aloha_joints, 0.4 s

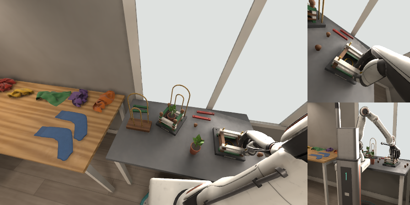R joints 65 7 134 60 36 -119, 358 -344 102, 2 0 -100, 97 -24 2, 25, tips 21 44 177, 30 90 179, 5 90 178, -18 89 173, -39 92 155. Torso joints 502. Base. Camera 22 159 792, 71 3 -70, 4 -100 0
[1.127, 0.126, 2.347, 1.046, 0.627, -2.082, 0.18, 0.021, 0.044, 0.177, 0.030, 0.090, 0.179, 0.005, 0.090, 0.178, -0.018, 0.089, 0.173, -0.039, 0.092, 0.155, 0.502, 0.000, 0.000, 0.000]

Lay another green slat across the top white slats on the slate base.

[1.127, 0.116, 2.346, 1.028, 0.632, -2.063, 0.19, 0.021, 0.044, 0.177, 0.030, 0.090, 0.178, 0.005, 0.090, 0.178, -0.018, 0.090, 0.173, -0.039, 0.093, 0.155, 0.502, 0.000, 0.000, 0.000]
